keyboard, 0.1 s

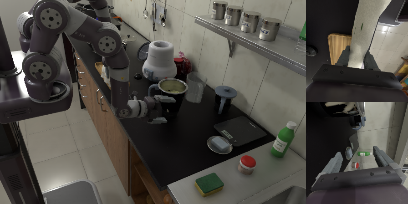R 98 608 826, 85 31 42, 27 -95 14, 94. L -208 691 1267, 0 100 0, -91 0 -42, 42. Base. Camera 789, 3 57 82, 100 -6 0

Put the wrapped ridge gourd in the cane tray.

L> d2 w23 l1 x5
